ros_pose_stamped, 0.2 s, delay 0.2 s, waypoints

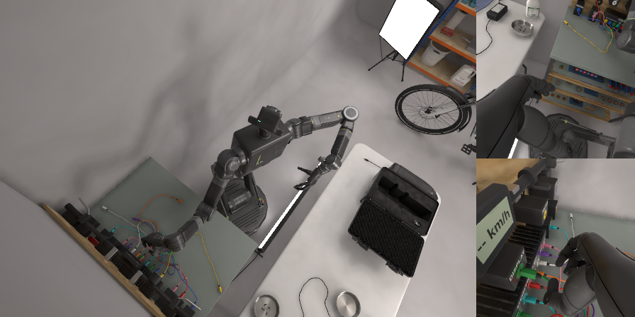R 158 -774 183, 13 -50 -86, -97 -24 0, 10, tips 17 29 107, 18 65 108, 6 44 74, -10 40 66, -21 39 59. L 236 134 258, -63 -41 -66, -71 65 27, 96, tips 15 12 123, 21 -106 124, 4 -106 125, -13 -107 122, -28 -104 102. Base. Camera 539 -696 1720, -35 35 -87, 53 84 13
right_pose: {position: {x: 0.1579, y: -0.7736, z: 0.1834}, orientation: {x: 0.759, y: -0.593, z: 0.211, w: 0.165}}
right_gripper: {position: 0.0100}
right_thumb: {thumb_x: 0.0173, thumb_y: 0.0292, thumb_z: 0.1066}
right_index: {index_x: 0.0176, index_y: 0.0648, index_z: 0.1081}
right_middle: {middle_x: 0.0064, middle_y: 0.0436, middle_z: 0.0744}
right_ring: {ring_x: -0.0096, ring_y: 0.0398, ring_z: 0.0658}
right_little: {little_x: -0.0214, little_y: 0.0390, little_z: 0.0593}
left_pose: {position: {x: 0.2358, y: 0.1336, z: 0.2577}, orientation: {x: 0.414, y: -0.812, z: 0.045, w: 0.409}}
left_gripper: {position: 0.0960}
left_thumb: {thumb_x: 0.0150, thumb_y: 0.0120, thumb_z: 0.1231}
left_index: {index_x: 0.0211, index_y: -0.1057, index_z: 0.1242}
left_middle: {middle_x: 0.0040, middle_y: -0.1062, middle_z: 0.1253}
left_ring: {ring_x: -0.0125, ring_y: -0.1069, ring_z: 0.1215}
left_little: {little_x: -0.0281, little_y: -0.1044, little_z: 0.1022}
base: {forward: 0.0000, left: 0.0000, turn_left: 0.000}

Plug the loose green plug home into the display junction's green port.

right_pose: {position: {x: 0.1661, y: -0.7906, z: 0.1614}, orientation: {x: 0.778, y: -0.560, z: 0.232, w: 0.167}}
right_gripper: {position: 0.0103}
right_thumb: {thumb_x: 0.0172, thumb_y: 0.0291, thumb_z: 0.1066}
right_index: {index_x: 0.0177, index_y: 0.0649, index_z: 0.1075}
right_middle: {middle_x: 0.0064, middle_y: 0.0437, middle_z: 0.0746}
right_ring: {ring_x: -0.0096, ring_y: 0.0398, ring_z: 0.0656}
right_little: {little_x: -0.0212, little_y: 0.0390, little_z: 0.0594}
left_pose: {position: {x: 0.2349, y: 0.1330, z: 0.2580}, orientation: {x: 0.414, y: -0.812, z: 0.045, w: 0.409}}
